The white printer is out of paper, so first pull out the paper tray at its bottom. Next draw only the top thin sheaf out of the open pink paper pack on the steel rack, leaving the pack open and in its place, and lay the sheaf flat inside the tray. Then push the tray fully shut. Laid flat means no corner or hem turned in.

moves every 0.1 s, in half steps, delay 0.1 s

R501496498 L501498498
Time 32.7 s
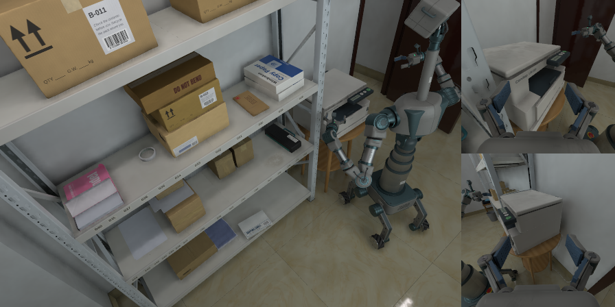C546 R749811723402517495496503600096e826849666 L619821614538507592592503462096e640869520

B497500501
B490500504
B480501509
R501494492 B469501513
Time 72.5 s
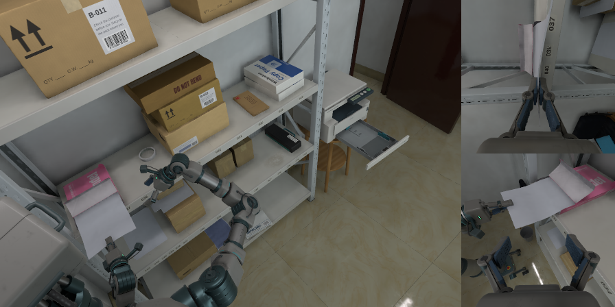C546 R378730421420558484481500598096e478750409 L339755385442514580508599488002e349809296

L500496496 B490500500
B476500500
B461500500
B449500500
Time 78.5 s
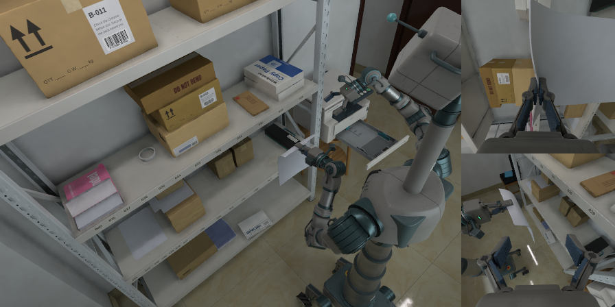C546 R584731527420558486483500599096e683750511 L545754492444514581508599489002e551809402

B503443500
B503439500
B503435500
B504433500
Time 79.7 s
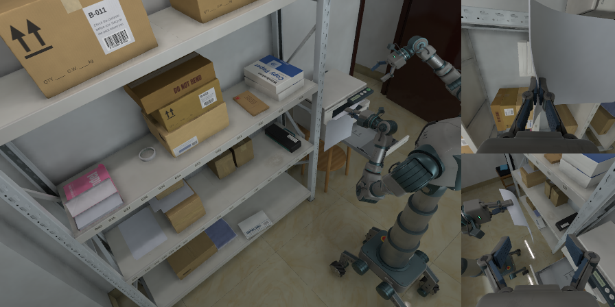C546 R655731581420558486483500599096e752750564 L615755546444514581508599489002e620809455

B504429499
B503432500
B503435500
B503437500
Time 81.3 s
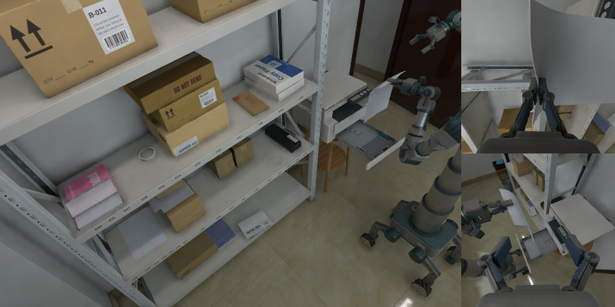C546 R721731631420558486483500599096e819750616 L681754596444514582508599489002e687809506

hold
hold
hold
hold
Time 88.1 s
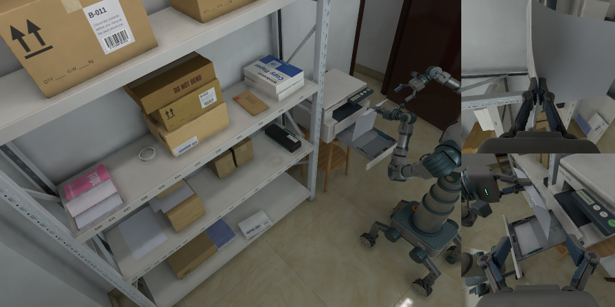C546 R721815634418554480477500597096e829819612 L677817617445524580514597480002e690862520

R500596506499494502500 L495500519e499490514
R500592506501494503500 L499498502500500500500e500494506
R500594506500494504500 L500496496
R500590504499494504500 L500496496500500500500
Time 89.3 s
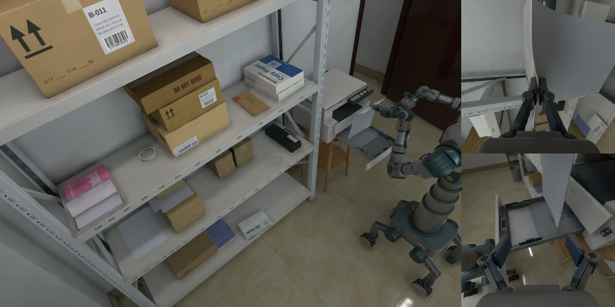C546 R722852637418550471467500594096e829835604 L677818621446526580515597479002e690860523

hold
R501494498 L501498498
hold
L501496498
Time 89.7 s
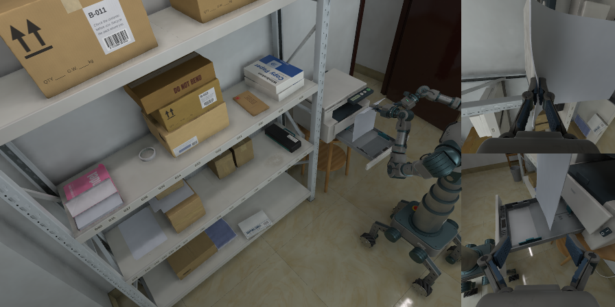C546 R722852637418550472467500595096e829835604 L677818621446526580515597479002e690860523

hold
hold
hold
hold
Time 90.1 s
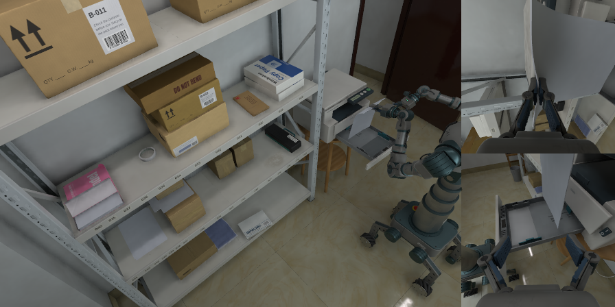C546 R722852637418550472467500595096e829835604 L677818621446526580515597479002e690860523

hold
hold
hold
hold
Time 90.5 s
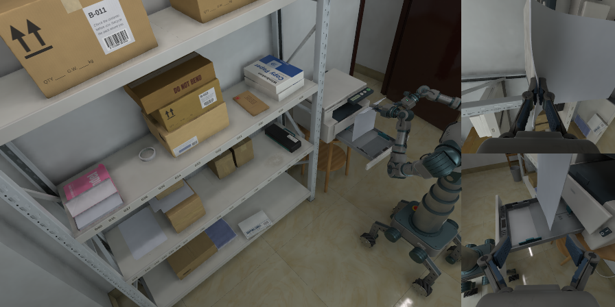C546 R722852637418550472467500595096e829835604 L677818621446526580515597479002e690860523

hold
hold
hold
hold
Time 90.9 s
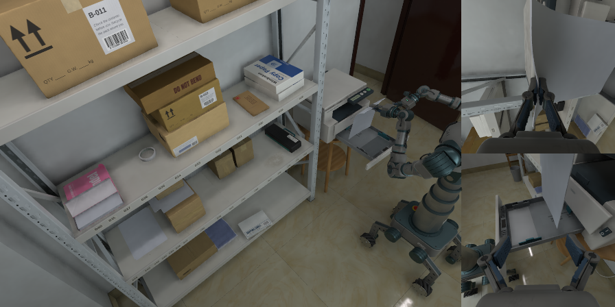C546 R722852637418550472467500595096e829835604 L677818621446526580515597479002e690860523

hold
hold
hold
hold
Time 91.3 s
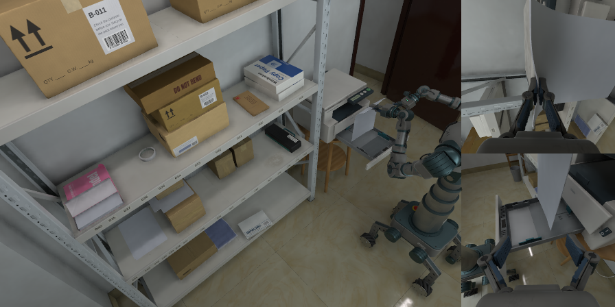C546 R722852637418550472467500595096e829835604 L677818621446526580515597479002e690860523

hold
hold
hold
hold
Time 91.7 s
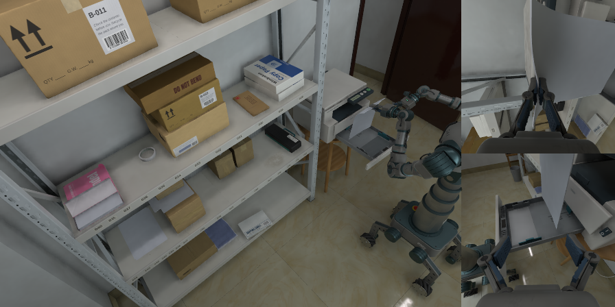C546 R722852637418550472467500595096e829835604 L677818621446526580515597479002e690860523

hold
hold
hold
hold
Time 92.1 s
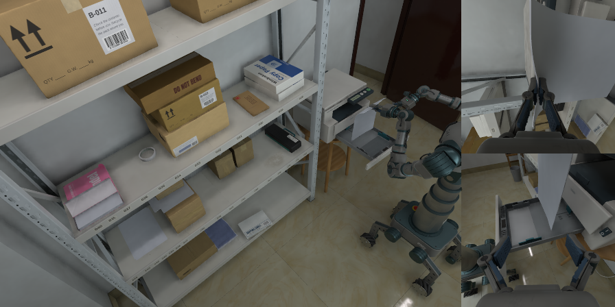C546 R722852637418550472467500595096e829835604 L677818621446526580515597479002e690860523

L494514504
L489530511500500500500
L492544510497500497500
L497552501490500494500e502508490
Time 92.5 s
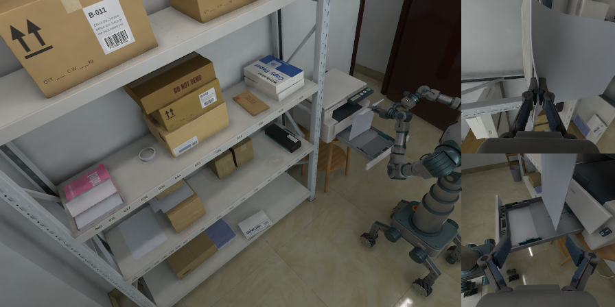C546 R722852637418550472467500595096e829835604 L676822623446526580515596478002e690861522

L512546479481500488500e511504494
L525536458473500481500e524502499
L537532444471500480500e535504499
L542536437473500481500e538510491
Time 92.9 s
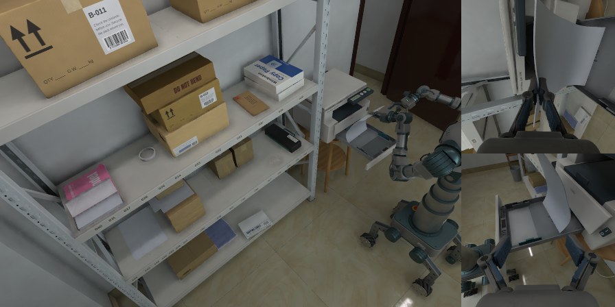C546 R722852637418550472467500595096e829835604 L679833618450544575524590464002e693862519

L540544436476500484500e535514481
L536552441480500486500e530516473
L533560448482500486500e526518465
L528566455485500490500e522518461
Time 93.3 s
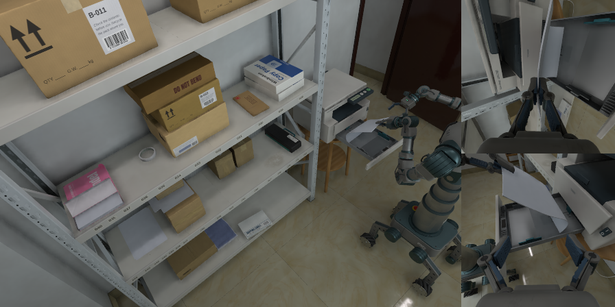C546 R722852637418550471467500595096e829835604 L688843605456560566534580450002e700866514

L523568462490500494500e516520455
L521570467495500496500e510522448
L516570476e505520448
L512568481498500499500e501516453
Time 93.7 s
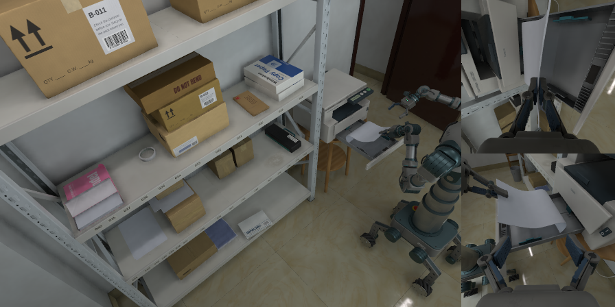C546 R722852637418550472467500595096e829835604 L693859598458566562537575445002e703871503

L505558487e499510465
L503550493499500497500e498506473
L501546496499500497500
L501544496
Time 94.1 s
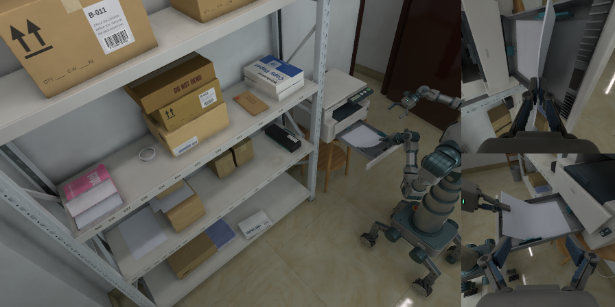C546 R722852637418550472467500595096e829835604 L694872596459567561538574444002e703874494

L499534497498500499500
L499524497
L499512497
hold
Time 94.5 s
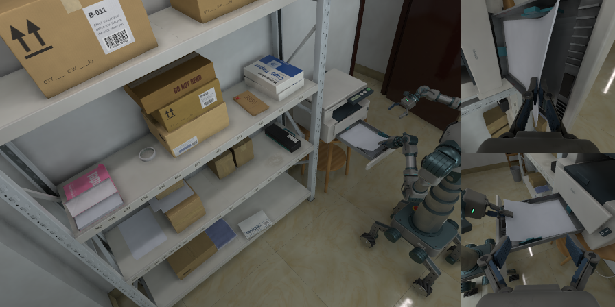C546 R722852637418550472467500595096e829835604 L694879596459568560538573443002e703874491

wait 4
L500496500
hold
L499496497
hold
hold
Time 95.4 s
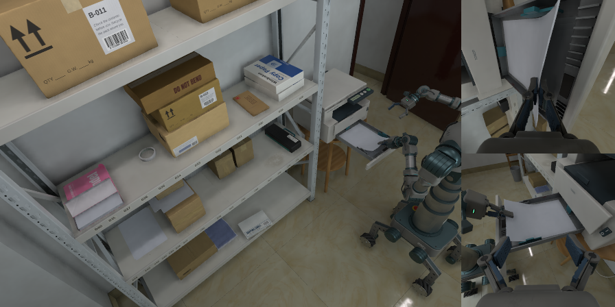C546 R722852637418550472467500595096e829835604 L694879596459568561538573443002e703874491

L501504503498500499500
L502512505496500499500
L500516504497500497500
L499516502497500497500e493500506
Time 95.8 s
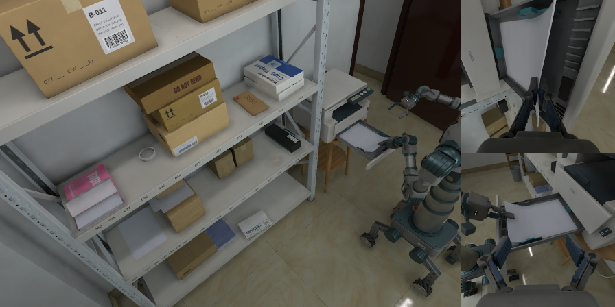C546 R722852637418550472467500595096e829835604 L694881597459570559539572442002e703874491

L500510500
hold
hold
hold
L501496498500500500510
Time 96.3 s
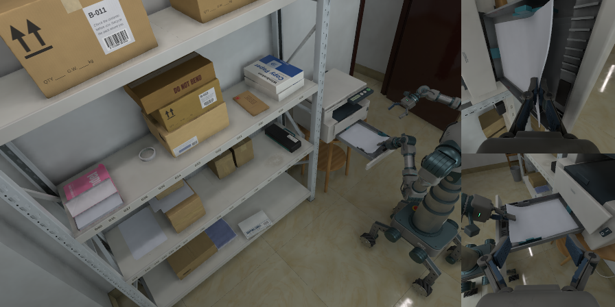C546 R722852637418550472467500595096e829835604 L694884597460571559539571441002e702874492

L499498497500500500508
hold
L499498497
L501494496
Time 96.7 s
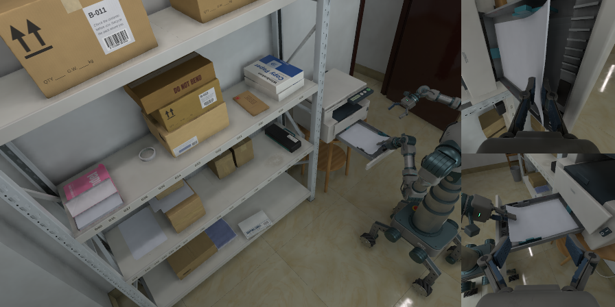C546 R722852637418550472467500595096e829835604 L694884597460571559539571441010e702874492

L505488491
L508480484
L513472477501500498500
L518468470
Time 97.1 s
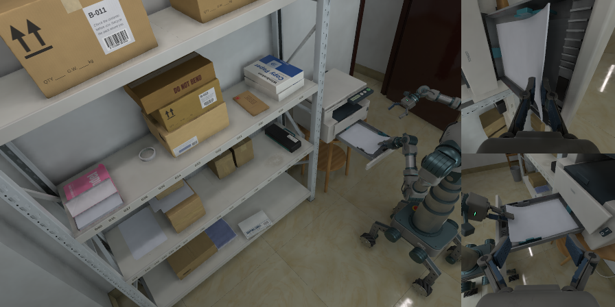C546 R722852637418550472467500595096e829835604 L696881595460571559540571441010e703874491

L523464464502500501500
L531460454503500503500e512502479
L536458445505500504500e513504473
L538472440507500505490e514504458
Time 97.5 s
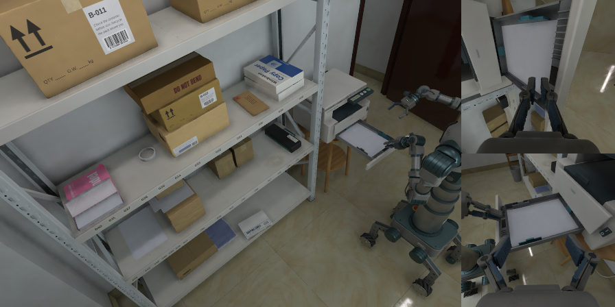C546 R722852637418550472467500595096e829835604 L701873587460569560539572443010e706875487

L538496440509498505500e508506441
L533516448510498506500
L524526460509500505500
L514520475505500504500
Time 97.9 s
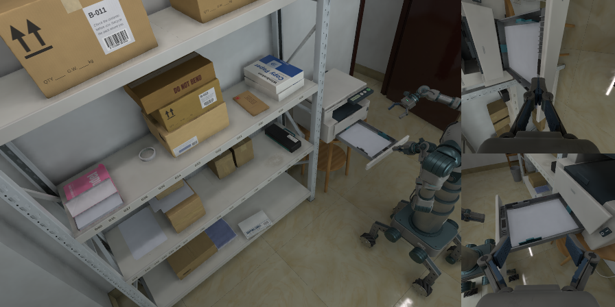C546 R722852637418550472467500595096e829835604 L709873575457563564536577448000e708876475

L507510488
hold
hold
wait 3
L498498499
